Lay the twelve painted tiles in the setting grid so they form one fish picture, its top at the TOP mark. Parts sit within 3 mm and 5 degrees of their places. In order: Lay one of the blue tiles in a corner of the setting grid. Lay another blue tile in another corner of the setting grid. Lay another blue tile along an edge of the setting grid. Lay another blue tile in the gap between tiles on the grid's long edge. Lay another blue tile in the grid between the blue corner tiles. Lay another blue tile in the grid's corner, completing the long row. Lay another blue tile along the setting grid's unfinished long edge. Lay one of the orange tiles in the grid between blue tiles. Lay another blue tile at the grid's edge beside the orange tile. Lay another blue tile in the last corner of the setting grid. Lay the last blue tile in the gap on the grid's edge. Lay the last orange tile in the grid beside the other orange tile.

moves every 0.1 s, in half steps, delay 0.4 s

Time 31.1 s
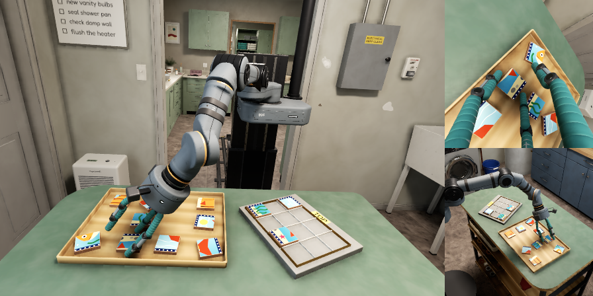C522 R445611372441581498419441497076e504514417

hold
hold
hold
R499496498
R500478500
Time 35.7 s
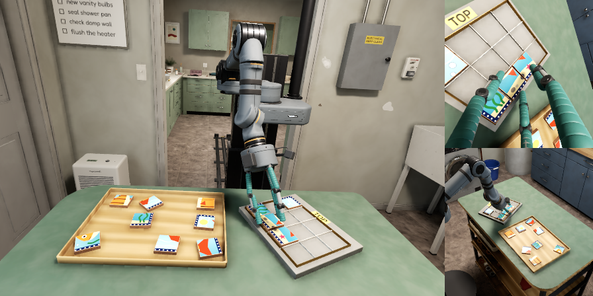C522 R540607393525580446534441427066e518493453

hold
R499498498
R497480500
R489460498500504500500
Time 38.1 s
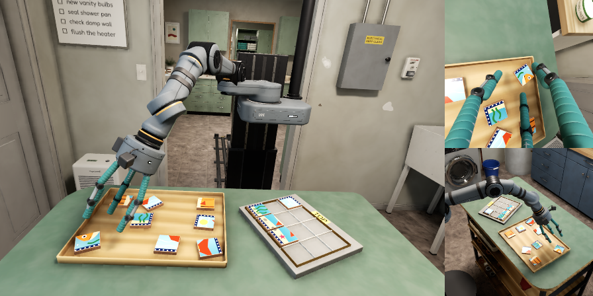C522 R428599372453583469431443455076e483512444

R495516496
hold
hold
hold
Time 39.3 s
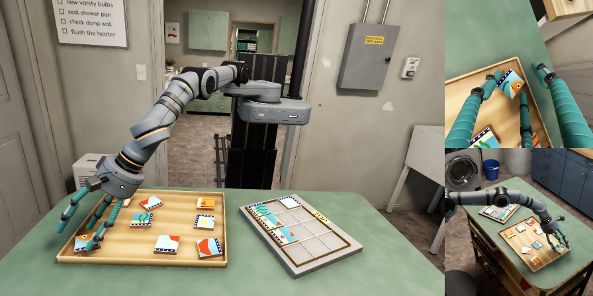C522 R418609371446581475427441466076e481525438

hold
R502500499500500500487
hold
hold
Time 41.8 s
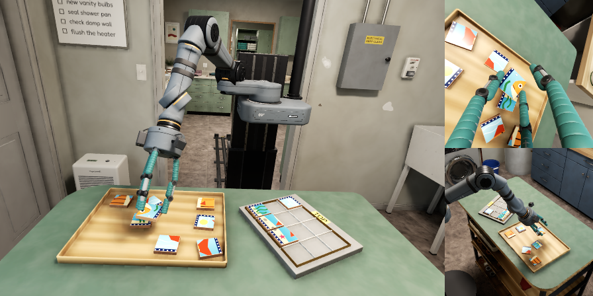C522 R459595382490580441489440421066e482489458

R592502533502438499500e501500492
R591500531502438499500e505502487
R592500533502438499500e510504483
R590502534502438499500
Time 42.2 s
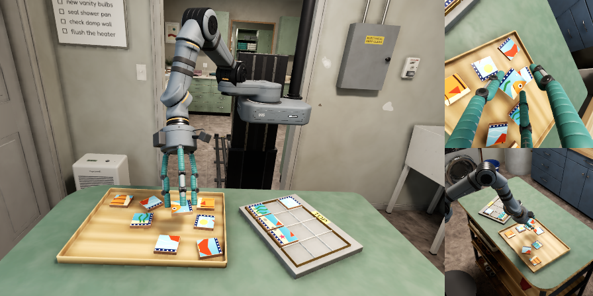C522 R479595389517580443524440423066e480484457

R589502532500438500500
R588500533500438500500
R588500533502440499500
R588500533502440499500
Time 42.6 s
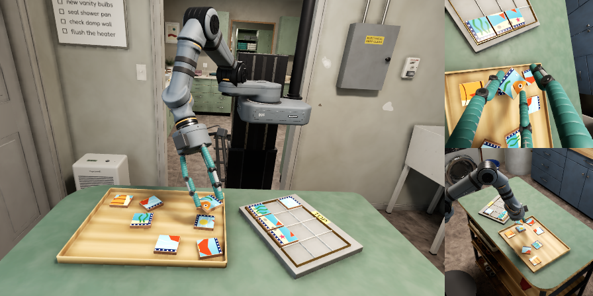C522 R498595396540581457555441441066e482484454

R585502533500440500500
R583504534500440500500
R583506534500440500500
R582510532500442500500e561520461
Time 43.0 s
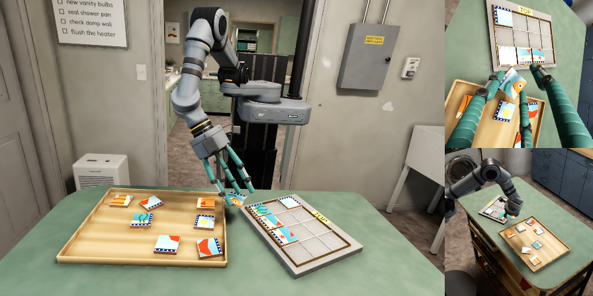C522 R518595403555581479576441472066e487485447

R574516528502448499500
R562520525502456499500
R544522517499468498500
R527524510497480500500
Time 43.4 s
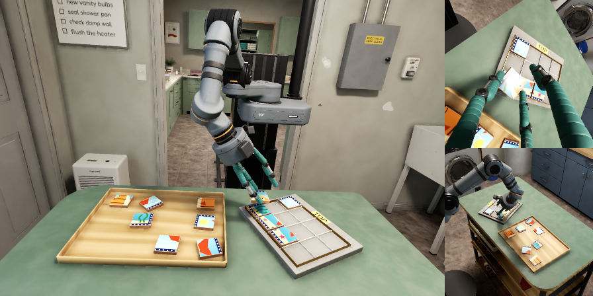C522 R536596410559581506580441509066e498487438

R512518506500490500500
R504508502
hold
hold
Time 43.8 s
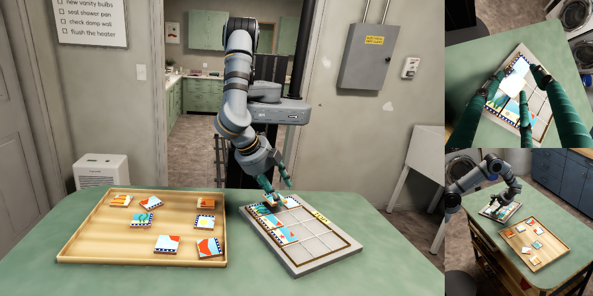C522 R548601415555580524574441532066e510492431

hold
R497508500500502500500
R494516499
R496518498500502500500
R497516500
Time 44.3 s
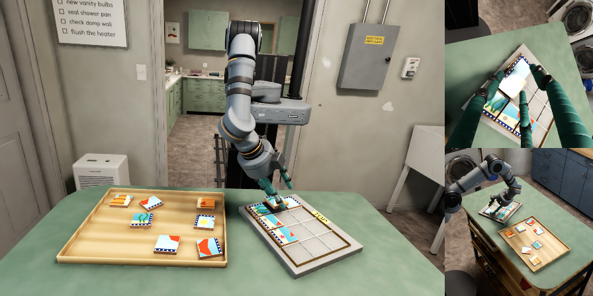C522 R549603416554580525573441534066e512494429

R500512500
R500508500
hold
hold
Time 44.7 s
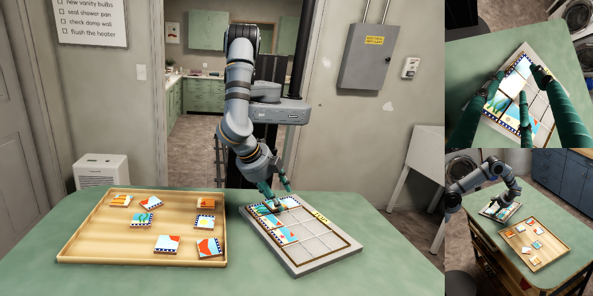C522 R548606415554580525573440533066e511496428

hold
R501500502500500500510
hold
hold
hold
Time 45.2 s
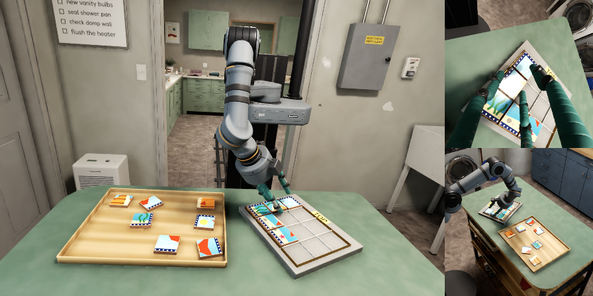C522 R548607415554580524574441533066e511497428

R499488498
R497468500500502500500
R480456497500512500500
R451454490500528500500
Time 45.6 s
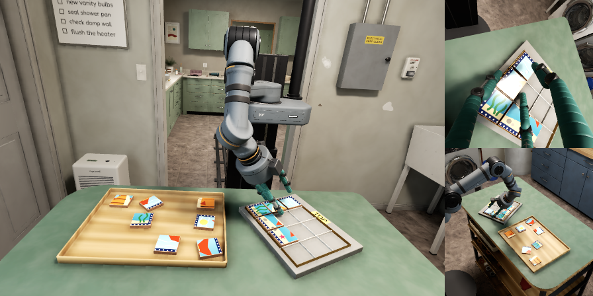C522 R548607415554580524574441533076e511497428

R421462485499542498500e429472548
R402476479499552498500e418482554
R393486478502558499500e418488554
R392492476502560499500
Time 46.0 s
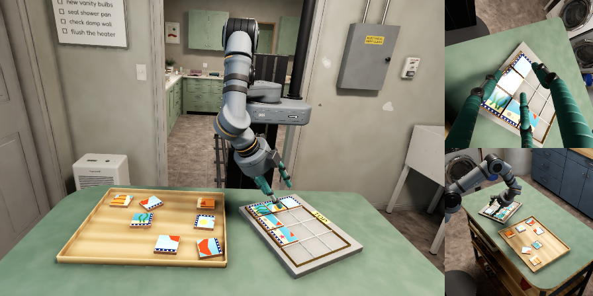C522 R543599414556581518577441525076e507490433

R392498476500560500500
R391500477500558500500
R391500477500558500500
R389500476498560501500
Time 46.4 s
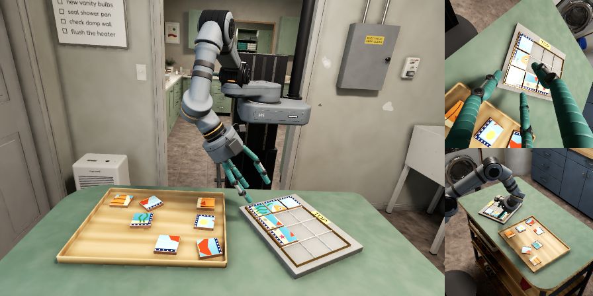C522 R521595410559580494580440492076e489487444

R391500477498560501500
R389500479500558500500e463500541
R388502477501558502500e470506536
R388506477501560502500
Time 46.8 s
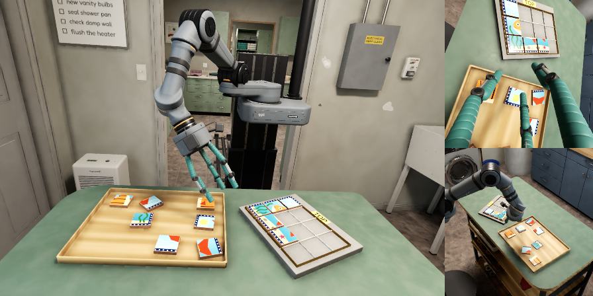C522 R497595405551580469568440458076e477486454

R391510477498560501500
R392518479498558501500
R401526482500552500500
R418532485501544502500
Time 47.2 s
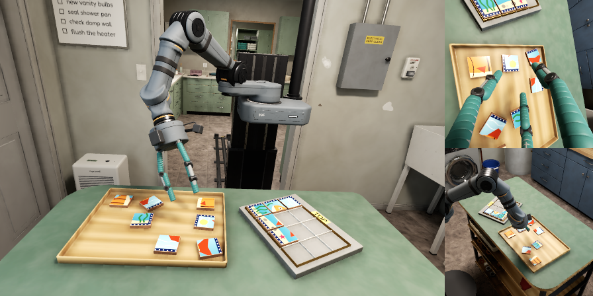C522 R476595401535580452547440435076e471487460

R443534489500530503500
R470532492500518503500
R487522495
R496510498
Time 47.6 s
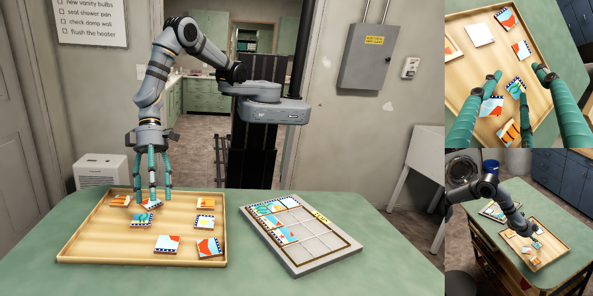C522 R453600397514580442516440422076e465490463

hold
R502500499
R502498499500502500500
hold
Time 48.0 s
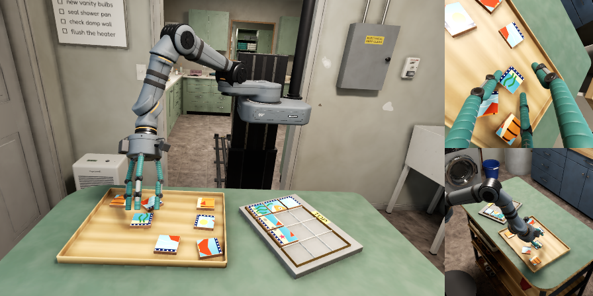C522 R447606396506580441508440420076e463495461

R500500500
R500506500
R501514502
R503518500e500516503
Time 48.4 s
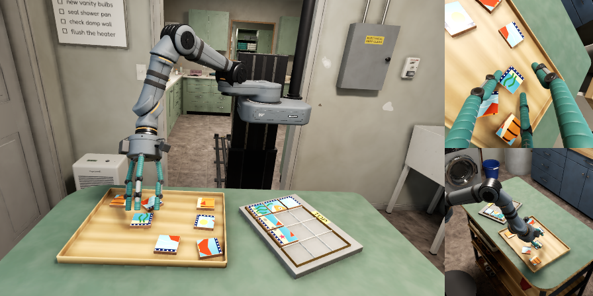C522 R447606396506580441507440420076e464496461

R503520500
R501516502
R500510500
R499506498
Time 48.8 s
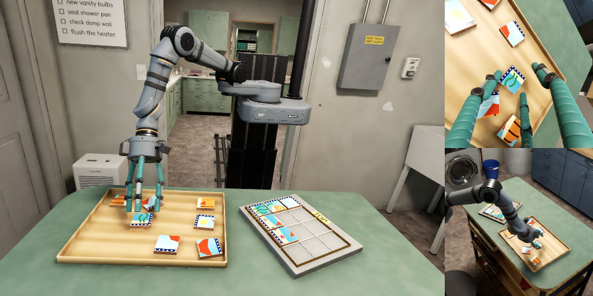C522 R447608396505580441507440420076e463498461

hold
R500500500
hold
hold
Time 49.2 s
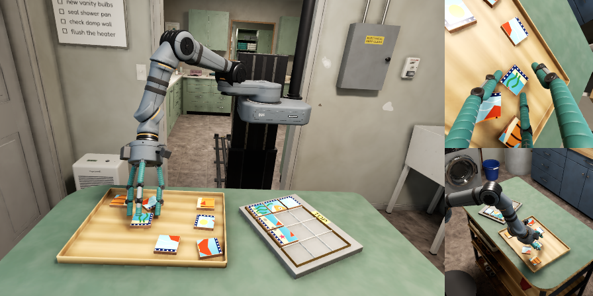C522 R447611396506580441507440420076e463500461

R500500500500502500487
hold
hold
hold
hold
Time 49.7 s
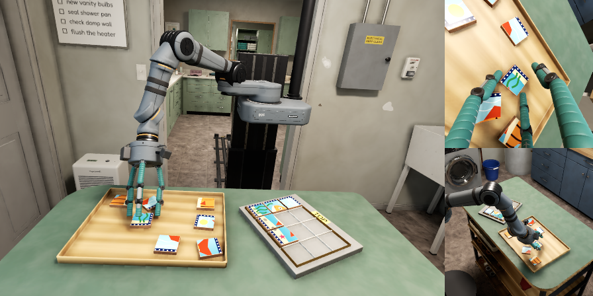C522 R447611396505580441507440420076e463500461

hold
R500488500
R502468499500500500507
R517450496500504500500
R539444489500512500500
